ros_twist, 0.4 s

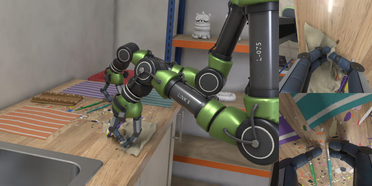R 577 -284 914, 0 0 -100, -95 30 0, 14, tips 0 -16 130, 12 15 131, -12 15 131. L 376 95 925, -2 -8 -100, 100 6 -3, 0, tips 0 14 143, 12 3 144, -12 4 145. Base. Camera 86 950 1330, 28 -92 -27, -95 -30 5

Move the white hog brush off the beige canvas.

right_twist: {linear: {x: -0.016, y: 0.035, z: 0.064}, angular: {x: 0.01, y: -0.02, z: 0.11}}
right_gripper: {position: 0.014}
right_thumb: {thumb_x: 0.000, thumb_y: 0.000, thumb_z: 0.000}
right_index: {index_x: 0.000, index_y: 0.000, index_z: 0.000}
right_middle: {middle_x: 0.000, middle_y: 0.000, middle_z: 0.000}
left_twist: {linear: {x: 0.000, y: 0.000, z: 0.000}, angular: {x: 0.00, y: 0.00, z: 0.00}}
left_gripper: {position: 0.000}
left_thumb: {thumb_x: 0.000, thumb_y: 0.000, thumb_z: 0.000}
left_index: {index_x: 0.000, index_y: 0.000, index_z: 0.000}
left_middle: {middle_x: 0.000, middle_y: 0.000, middle_z: 0.000}
cmd_vel: {linear: {x: 0.000, y: 0.000}, angular: {z: 0.000}}
